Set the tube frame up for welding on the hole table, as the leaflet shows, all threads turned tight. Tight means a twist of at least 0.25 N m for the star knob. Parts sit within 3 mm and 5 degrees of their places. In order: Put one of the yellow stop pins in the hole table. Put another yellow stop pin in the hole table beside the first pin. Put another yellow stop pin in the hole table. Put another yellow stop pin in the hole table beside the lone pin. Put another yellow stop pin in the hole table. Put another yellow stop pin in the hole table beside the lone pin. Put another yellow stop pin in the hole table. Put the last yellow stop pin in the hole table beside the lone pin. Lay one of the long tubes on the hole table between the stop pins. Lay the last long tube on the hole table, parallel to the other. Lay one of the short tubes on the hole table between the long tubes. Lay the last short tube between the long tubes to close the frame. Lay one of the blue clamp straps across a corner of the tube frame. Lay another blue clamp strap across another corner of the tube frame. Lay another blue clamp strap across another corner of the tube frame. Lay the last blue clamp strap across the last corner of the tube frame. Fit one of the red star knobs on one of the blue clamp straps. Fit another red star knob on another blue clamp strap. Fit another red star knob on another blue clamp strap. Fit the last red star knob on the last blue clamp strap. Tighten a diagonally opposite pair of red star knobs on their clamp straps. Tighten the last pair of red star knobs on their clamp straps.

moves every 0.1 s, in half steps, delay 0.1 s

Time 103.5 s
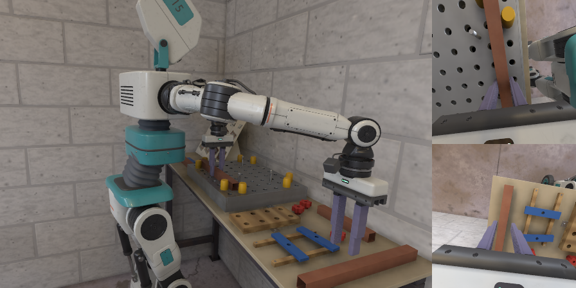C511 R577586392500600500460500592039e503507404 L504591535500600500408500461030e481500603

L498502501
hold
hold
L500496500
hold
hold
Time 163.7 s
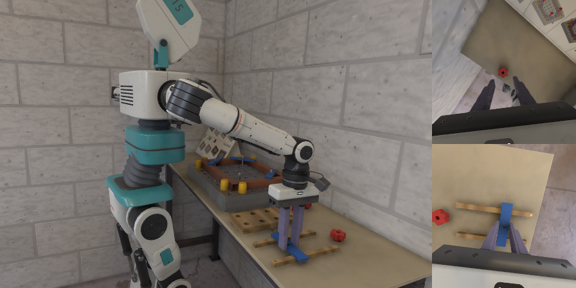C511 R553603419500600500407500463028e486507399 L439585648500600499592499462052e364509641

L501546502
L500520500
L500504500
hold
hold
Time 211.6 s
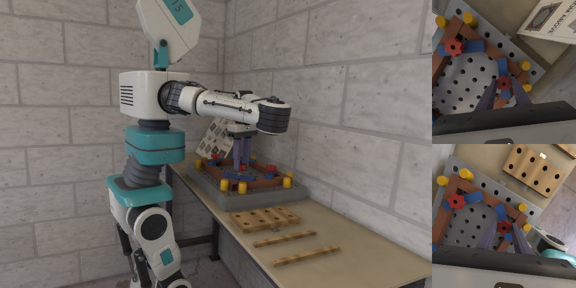C511 R527575509500600500428500431041e540518437 L536579583500600501535500594041e472507621

R500500500501500502500
hold
hold
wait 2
R502502499
R504506498
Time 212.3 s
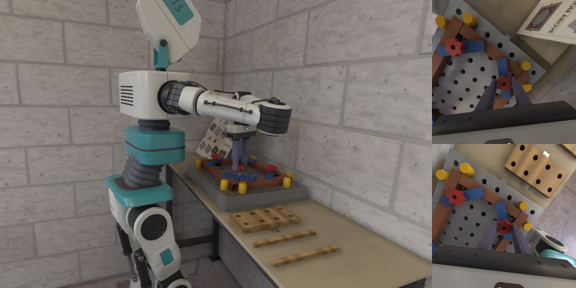C511 R526576511500600501430500428041e540518437 L536579583500600501535500594041e472507621

R504508498
R500510500
R500512500
R500512500
R501510502
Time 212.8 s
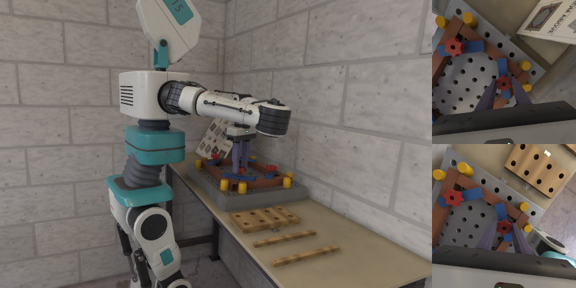C511 R526579510500600500430500428041e540519436 L536579583500600501535500594041e472507621

R501506502500508500500
R503504501500548500500
R503504501500590500500
R503504501500608500500
R502504499500612500500
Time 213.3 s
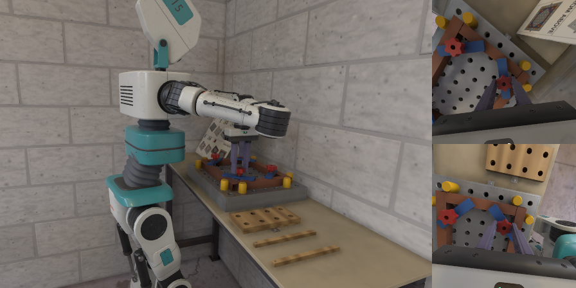C511 R526579510500600500410500457041e540519436 L536579583500600501535500594041e472507620

R503504501500612500500e500500504
R501504502500612500500
R501504502500614500500
R501504502500614500500
R501504502500612500500
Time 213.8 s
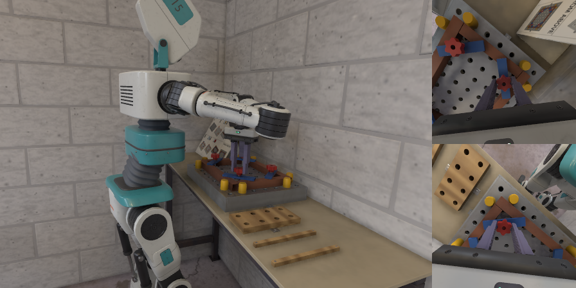C511 R526579510500600500426500567041e540520437 L536579583500600501535500594041e472507621

R501504502500612500500
R501504502500612500500e501500502
R501504502500612500500
R501504502500614500500
R501504502500614500500
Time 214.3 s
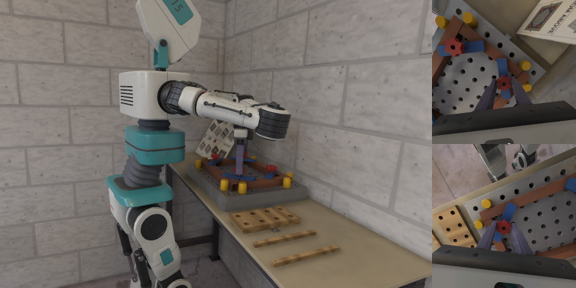C511 R526579510500600500524500597041e540521437 L536579583500600501535500594041e472507621

R501504502500612500500
R501504502500604500500
R501504502500564500500e501498502
R501504502500522500500
hold
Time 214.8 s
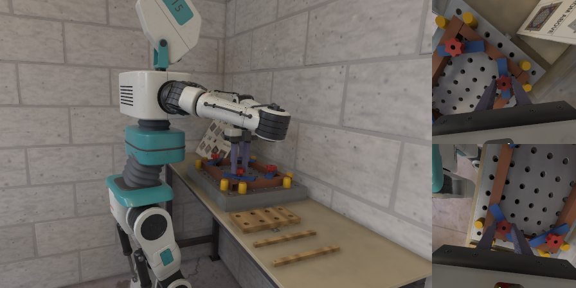C511 R526579510500600500587500549041e540522438 L536579583500600501535500594041e472508621

hold
R500500500 L500500500500500500500
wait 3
R501500502500500500511 L501500502500500500511
hold
hold
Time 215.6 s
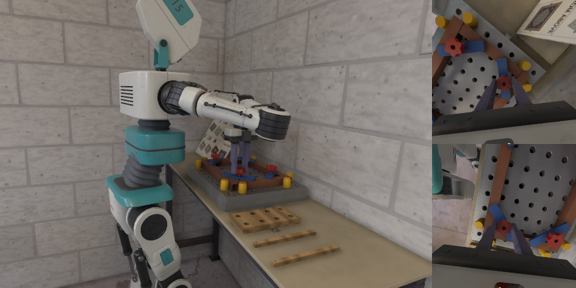C511 R526579510500600500587500549041e540522438 L536579583500600501536500593041e472507621

hold
hold
hold
R499500498500496500500 L499500498500496500500
R500502500500462500500 L499502498500464500500
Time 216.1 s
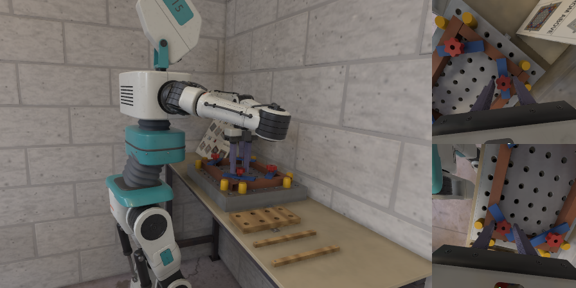C511 R526579511500600500587500549052e540522438 L536579583500600501536499593052e472507621

R500504500500416500500 L499504498500422500500
R500504500500392500500 L500504500500400500500e500498500
R500502500500386500500 L500502500500396500500
R500500500500386500500 L500498500500396500500
R500500500500386500500 L500500500500396500500
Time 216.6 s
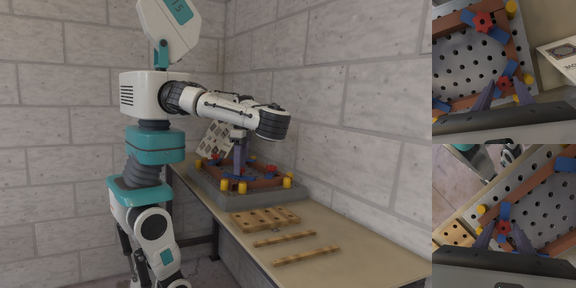C511 R526580511500600500530500596052e540522438 L536580583500600500467500594052e472508621

R500500500500386500500 L500500500500396500500e500496500
R500500500500386500500 L500500500500396500500
R500500500500388500500e501490497 L500500500500398500500
R500500500500388500500 L500500500500398500500
R500500500500386500500 L500500500500396500500e500494500
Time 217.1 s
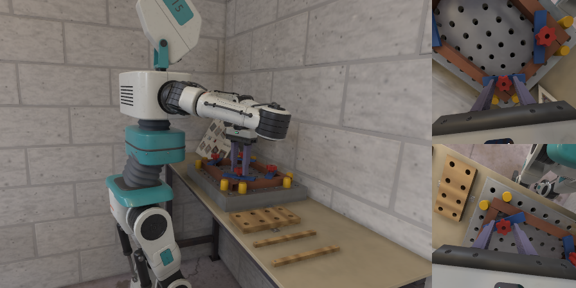C511 R526580511501600500429500570052e540521437 L536580583500600500403500523052e472508621

R500500500500386500500 L500500500500396500500
R502500499500386500500 L500500500501396502500
R502500499500386500500 L500500500501396502500e501494497
R500500500500386500500 L500500500500396500500
R500500500500388500500 L500500500500396500500
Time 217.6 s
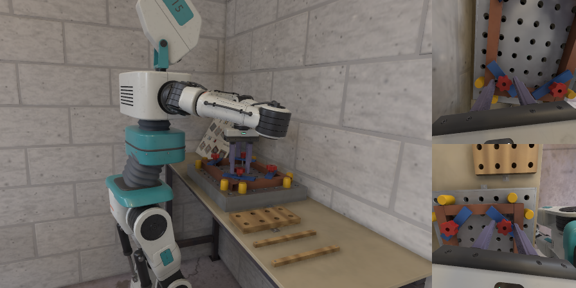C511 R526580511500600500405501468052e540520437 L536580583500600500429500430052e472507621

R500500500500388500500 L500500500500396500500
R500500500500386500500e501492497 L500500500500396500500e501494502
R499500498500386500500 L500500500500396500500
R500500500500386500500 L500500500500396500500
R500500500500386500500 L499500498500398500500e498498501
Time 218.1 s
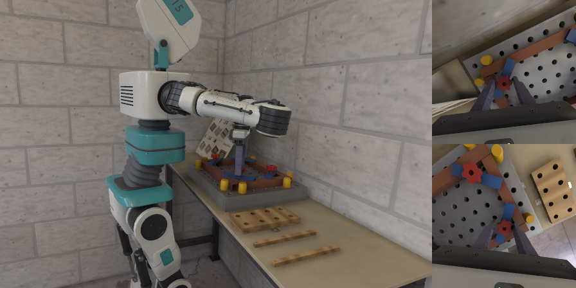C511 R526580510500600501485501401052e540519436 L536580583500600500522500402052e472506621

R500500500500386500500 L500500500500398500500
R500500500499386498500 L500500500500396500500e498496501
R500502500499386498500 L500500500500396500500
R500500500500386500500 L500500500500396500500e498496501
R499500498500390500460 L500502500500398500460
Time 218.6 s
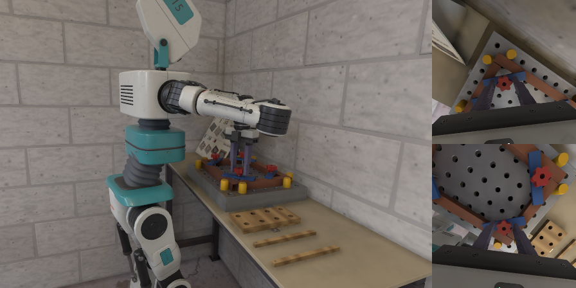C511 R526580510500600500575500434052e540518437 L536580583500600501590500456052e472505621

R502500499500428500460 L500500500500432500460
R500500500500472500460 L500500500500476500460
R500500500
R502500499499500498490 L498500501500500500490
R502500499499502498490 L500500500500500500490
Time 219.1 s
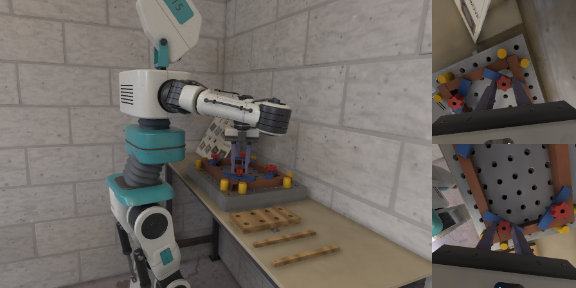C511 R526580510499600500600501494041e540518437 L536580583500600501599500515041e472505620

R502500499500504500490 L500500500500502500490e496494502
R502500499500540500500 L500500500499536498500e497494504
R502500499499586498500 L498500501500578500500
R503500501499610498500 L498500501500600500500
R503500501500614500500 L500500500500604500500
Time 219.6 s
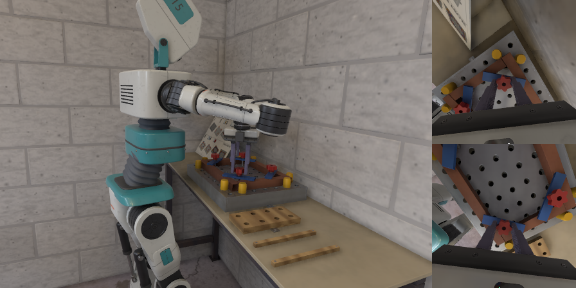C511 R526580510499600500593501462041e540518437 L536580583500600501599500486041e472505621

R502500499500614500500 L500500500500604500500e498500501
R502500499500616500500e500498500 L500500500498604501500
R502500499500616500500 L500500500498604501500
R503500501500614500500 L500500500500604500500e500500500
R503500501498614501500 L500500500500604500500
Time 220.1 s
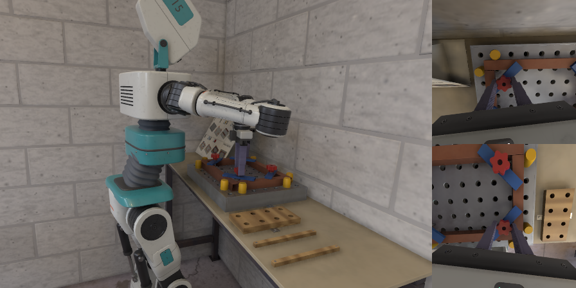C511 R526580510500600501508501400041e540519436 L536580583500600500541500409041e472507621

R503500501500614500500 L500500500498602501500
R503500501500616500500 L500500500500602500500e498498501
R503500501500616500500 L500500500500604500500
R503500501500614500500e501498502 L500500500498604501500
R503500501500614500500 L500500500498604501500
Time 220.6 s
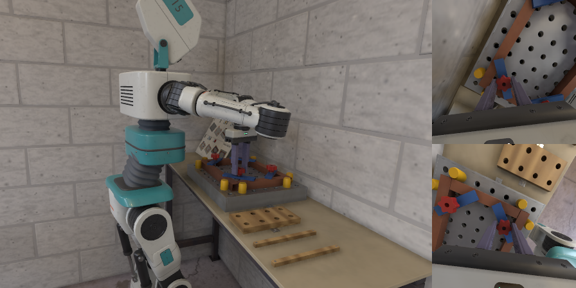C511 R526580510500600501415501447041e540520436 L536580583500600500445500416041e472507621

R503500501500616500500 L500500500500604500500
R503500501500616500500 L500500500500604500500e499502503
R503500501500614500500 L500500500498604501500
R503500501500614500500 L500500500500604500500
R503500501500616500500e501506502 L498500501500604500500e500498500
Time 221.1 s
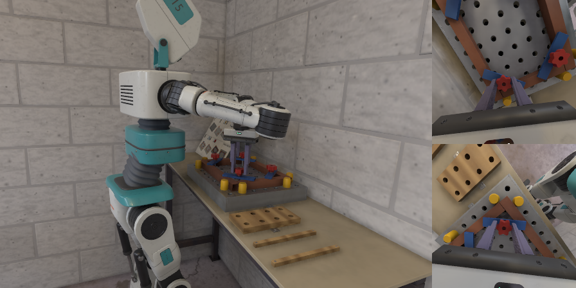C511 R526580510501600500409501542041e540520437 L536580583500600500400500491041e472508621

R503500501500616500500 L498500501500604500500
R503500501500614500500 L498500501500604500500
R503500501500614500500e501498497 L498500501500604500500e502498499
R502500499500614500500 L498500501500604500500
R502500499500616500500 L498500501500604500500
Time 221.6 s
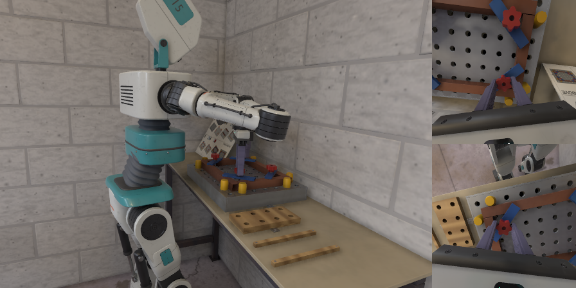C511 R526580510500600499507501600041e540521437 L536580583500600500447500585041e472508621

R503500501500616500500 L498500501500604500500
R503500501500612500500e499504498 L498500501500600500500e502496499
R503500501500574500500 L498500501500568500500
R502500499500530500500 L498500501500526500500
hold
